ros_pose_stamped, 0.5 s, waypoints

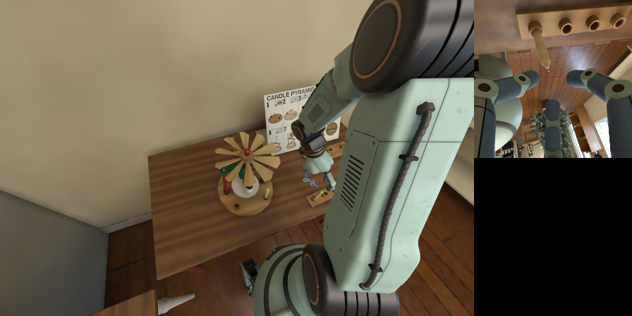R 213 -218 142, -46 -30 -84, -33 -82 47, 36, tips 0 -26 147, 22 13 147, -22 13 146. Base. Camera 40 186 725, 55 -19 -81, -33 -94 0
pose: {position: {x: 0.2132, y: -0.2181, z: 0.1415}, orientation: {x: 0.933, y: -0.219, z: -0.196, w: 0.206}}
gripper: {position: 0.0355}
thumb: {thumb_x: 0.0000, thumb_y: -0.0260, thumb_z: 0.1466}
index: {index_x: 0.0221, index_y: 0.0130, index_z: 0.1465}
middle: {middle_x: -0.0222, middle_y: 0.0128, middle_z: 0.1462}
base: {forward: 0.0000, left: 0.0000, turn_left: 0.000}

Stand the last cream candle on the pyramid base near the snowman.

pose: {position: {x: 0.2033, y: -0.2189, z: 0.1385}, orientation: {x: 0.933, y: -0.219, z: -0.198, w: 0.207}}
thumb: {thumb_x: 0.0000, thumb_y: -0.0263, thumb_z: 0.1465}
index: {index_x: 0.0219, index_y: 0.0125, index_z: 0.1460}
middle: {middle_x: -0.0222, middle_y: 0.0127, middle_z: 0.1463}
